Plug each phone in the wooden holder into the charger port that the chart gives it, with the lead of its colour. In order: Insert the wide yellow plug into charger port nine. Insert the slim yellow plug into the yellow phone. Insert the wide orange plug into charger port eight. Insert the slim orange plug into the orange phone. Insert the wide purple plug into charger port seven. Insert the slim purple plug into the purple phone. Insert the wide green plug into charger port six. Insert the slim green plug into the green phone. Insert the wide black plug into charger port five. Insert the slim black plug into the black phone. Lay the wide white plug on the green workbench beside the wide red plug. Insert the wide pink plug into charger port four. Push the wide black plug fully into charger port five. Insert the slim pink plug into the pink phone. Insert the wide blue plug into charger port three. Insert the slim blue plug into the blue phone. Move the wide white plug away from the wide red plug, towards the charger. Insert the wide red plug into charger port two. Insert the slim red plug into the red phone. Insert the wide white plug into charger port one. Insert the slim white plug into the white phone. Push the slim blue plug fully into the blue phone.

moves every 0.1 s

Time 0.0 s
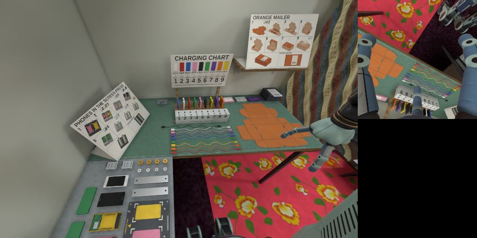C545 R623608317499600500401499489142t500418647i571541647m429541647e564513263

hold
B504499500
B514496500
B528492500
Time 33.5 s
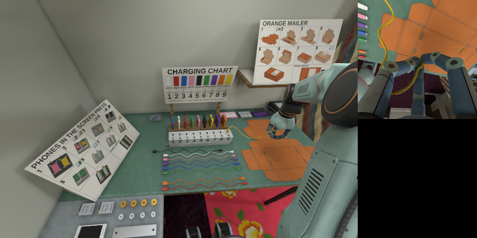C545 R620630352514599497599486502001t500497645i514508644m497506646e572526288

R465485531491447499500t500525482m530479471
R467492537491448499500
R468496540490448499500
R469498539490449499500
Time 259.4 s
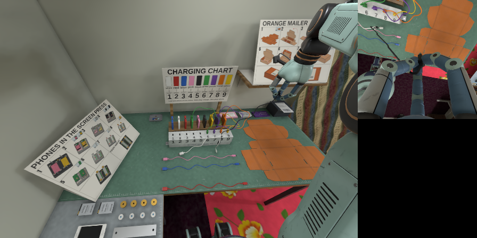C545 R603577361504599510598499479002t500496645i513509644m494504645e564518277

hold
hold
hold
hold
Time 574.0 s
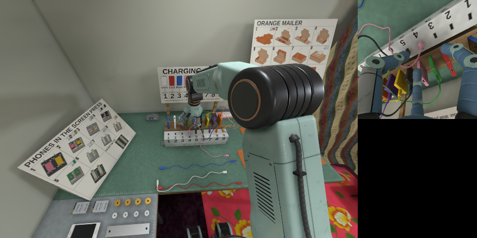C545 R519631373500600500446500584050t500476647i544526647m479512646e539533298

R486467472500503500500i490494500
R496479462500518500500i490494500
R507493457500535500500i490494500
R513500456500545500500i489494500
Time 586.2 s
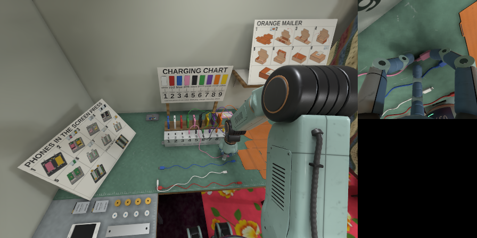C545 R568670346507600500554496416026t500485646i528516646m487508647e557534301

R502501500i502501501
R501501500i503501502
Ri503501501
hold
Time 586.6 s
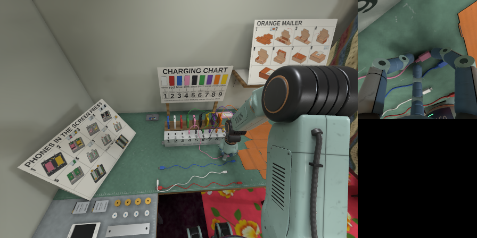C545 R569671346507600500554496416028t500485646i531517648m487507647e557534301

Ri499500499
Rm499501500
hold
R500501500m498501500
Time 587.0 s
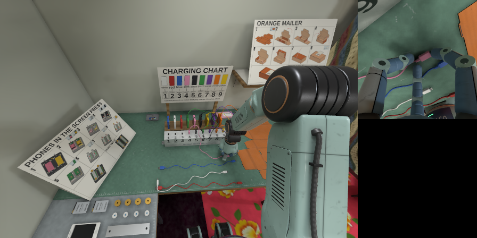C545 R569671346507600500554496416027t500485646i530517647m487508646e557534301

hold
R500501500t500500501i499499500m498501501
Rt500499501i498499500m499500501
Rt500499502i498498500m500499501
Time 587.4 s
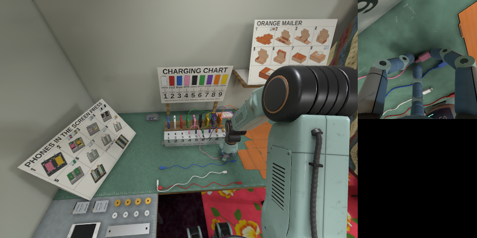C545 R569671346507600500554496416027t500485647i529517647m486508646e557534301

Ri498498500m501498501
Rt500498502i499499500
R501502500t500506500i495498500m505497500
R502502500t500507499i495498500m506497499
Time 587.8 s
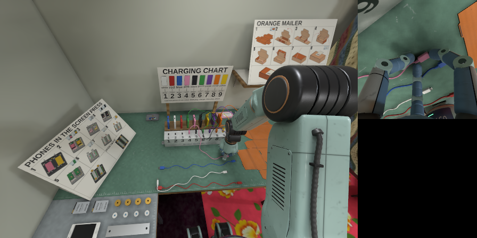C545 R569670346507600500554497416022t500487648i527515647m489506647e557534301

R503502500t500508499m506497499
R504502500t500507499i495497500m506497499
R504502500t500503498i495497498m505498497
R504502500t500509496i489493496m511494494
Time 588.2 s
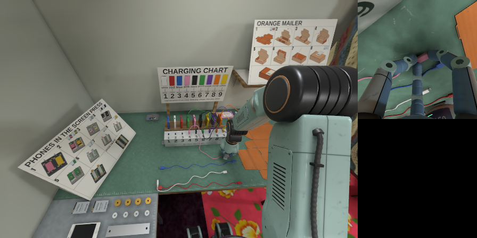C545 R570670346507600500554496416016t500491647i525515647m491505647e558534301

R504502500t500513493i483490493m516491490
R503501500i483490493
R503499500
R502497500
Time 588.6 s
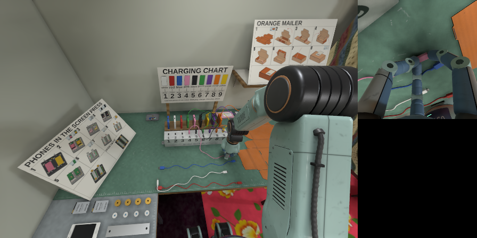C545 R571670346507600500554496416011t500495645i525515647m493503646e558534301

R501494500
R500491500
R500488500
R500485501
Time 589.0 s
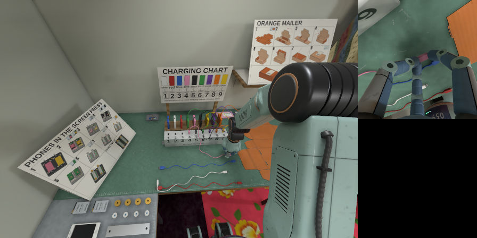C545 R571666346507600500554496416011t500496645i525515647m494503646e558532298

R500488500
hold
R500499500
hold
hold
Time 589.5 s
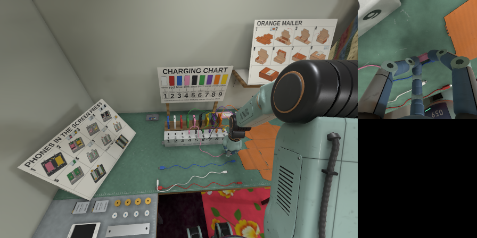C545 R571663346507600500554496416011t500496645i525515647m494503646e558530296

R499509500
R498518500
R498517501
R499511500
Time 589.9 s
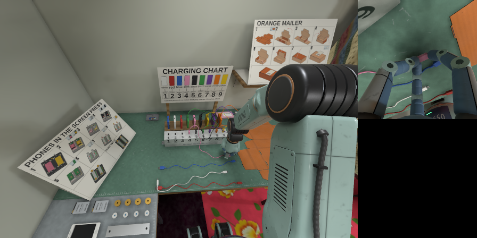C545 R571669346507600500554496416011t500496645i525515647m494503646e558533300

hold
hold
R500500500
hold
Rt500496500i504502500m497502500
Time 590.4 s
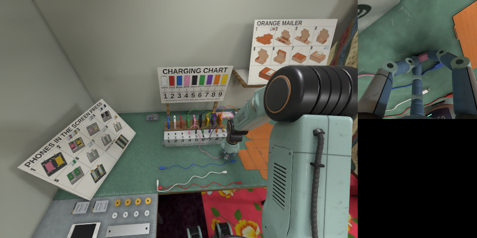C545 R571670346507600500554496416011t500495645i525515647m494503646e558534301

hold
hold
Rt500496500i504502500m497502500
Rt500496500i502501500m497502500
